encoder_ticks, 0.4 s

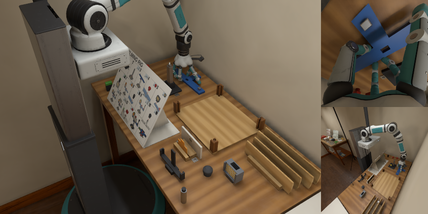R joints -18 74 82 1 24 -164, 585 171 15, 0 0 -100, -100 -3 0, 38, tips 0 -27 146, 106 -34 135, 15 23 146, -14 23 146, -105 -34 136. Torso joints 876. Base. Camera -225 -1072 1024, 36 68 -64, 87 -49 -4
1845,2892,2980,2055,2316,180,38,0,-27,146,106,-34,135,15,23,146,-14,23,146,-105,-34,136,876,0,0,2048

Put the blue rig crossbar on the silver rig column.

1846,2789,3092,2054,2269,182,23,0,2,129,100,-32,140,2,1,132,-1,-1,131,-99,-32,140,876,0,0,2048
